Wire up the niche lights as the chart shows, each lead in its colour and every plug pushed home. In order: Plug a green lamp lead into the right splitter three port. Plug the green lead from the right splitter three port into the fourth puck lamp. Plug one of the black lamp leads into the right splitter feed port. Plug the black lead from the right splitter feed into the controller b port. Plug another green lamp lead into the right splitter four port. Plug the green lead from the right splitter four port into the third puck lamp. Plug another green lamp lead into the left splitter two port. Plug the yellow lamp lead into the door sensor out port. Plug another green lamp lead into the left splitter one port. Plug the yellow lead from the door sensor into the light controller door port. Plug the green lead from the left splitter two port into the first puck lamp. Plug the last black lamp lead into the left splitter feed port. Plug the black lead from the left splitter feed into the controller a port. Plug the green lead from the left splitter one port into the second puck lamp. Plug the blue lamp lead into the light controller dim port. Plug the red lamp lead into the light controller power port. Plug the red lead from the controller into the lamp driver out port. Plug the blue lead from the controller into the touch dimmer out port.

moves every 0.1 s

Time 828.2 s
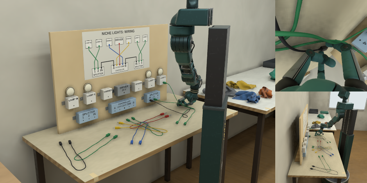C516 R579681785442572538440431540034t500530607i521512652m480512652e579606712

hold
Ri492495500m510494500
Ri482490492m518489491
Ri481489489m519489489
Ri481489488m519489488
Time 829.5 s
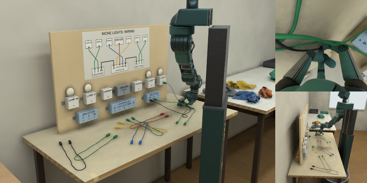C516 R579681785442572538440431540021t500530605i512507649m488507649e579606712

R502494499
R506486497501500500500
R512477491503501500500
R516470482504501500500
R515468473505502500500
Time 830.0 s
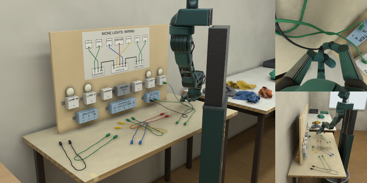C516 R584670780443571542440429538021t500529605i512507649m488507649e579613704

R510470465506503501500
R498474458507503501500
R485479454507503501500
R469485452506504501500
R455490452504504501500
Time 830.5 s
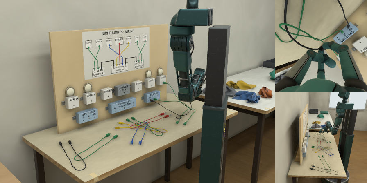C516 R580659760446565553443425534021t500530605i512507649m488507649e571628679

R445496456502504501500
R440500462500503502500
R437503468499503502500
R435505472498503502500
R433508477497503502500
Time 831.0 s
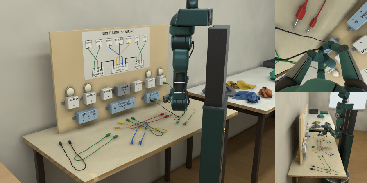C516 R544659739450565557447425539021t500529605i512507649m488507649e558633653

R433509482496503502500
R432510487495503502500
R432512493494503502500
R434513503494502503500
R439513511495501503500
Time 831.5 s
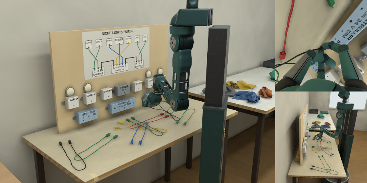C516 R509665735451568554452427548021t500530605i512507649m488507649e557633654

R456510514
R473507514498500501500
R486503511
R492501508
R495500506
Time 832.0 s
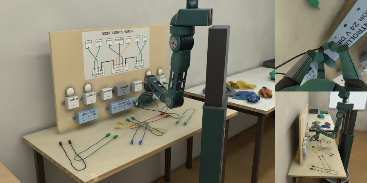C516 R498668740451569553453428550021t500529605i512507649m488507649e551632664

R495500506
R494500506
R494500506
hold
hold
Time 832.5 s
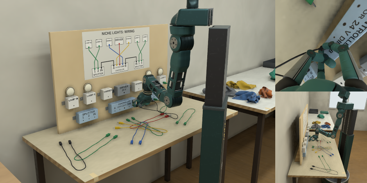C516 R496668742451569553453428550021t500530605i511507649m488507649e549632667

hold
R494500507
R490500511
R487499514
R487499514t500500502
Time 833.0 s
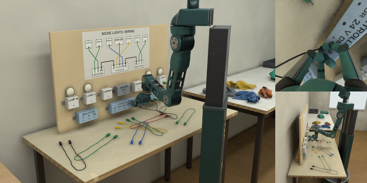C516 R495668744451570552452429551021t500529605i511506648m488507648e548631669

R487499515t500499500
R488499514t500500499
R493499508t500500499
R498499503
R499499502
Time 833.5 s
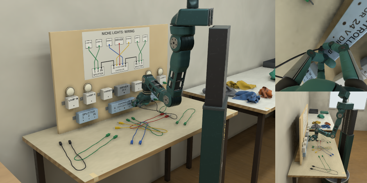C516 R495668744451569552453428551021t500529605i512507648m488507648e548631668

R498499502
hold
hold
Rt500500501i509505498m491505498
hold
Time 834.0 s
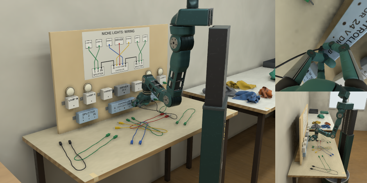C516 R495668744451569552453428551022t500529605i512507648m488507648e548631668

Ri509505498m491505498
Rt500500499i512507500m488507500
Ri505503504m495503504
Ri500500504m501500504
Rt500500501i495497503m505497503
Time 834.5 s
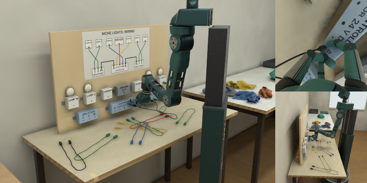C516 R494668744450569553453428550039t500529605i523513650m477513650e548631668

Ri496498503m504498503
hold
Rt500500501
hold
hold
R504498496
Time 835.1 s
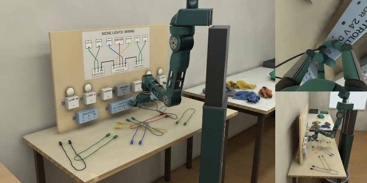C516 R494668744450569553453428550035t500530607i521512652m479512652e548631668

R509496491
R514495485
R516493482
R515494484
R511496489
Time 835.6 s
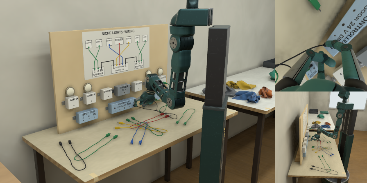C516 R502665736450569553453428550035t500529607i520512652m479512652e553632661

R505498494
hold
hold
hold
R500499500
R500494500e500495500
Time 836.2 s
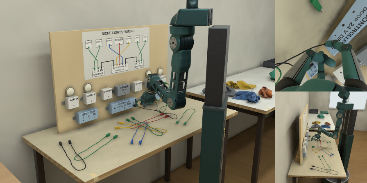C516 R502665735450569553453428550035t500529607i520512652m479512652e554633660

R500487500e500487500
R500481500e500481500
R500481500e500480500
R500487500e500485500
R500495500
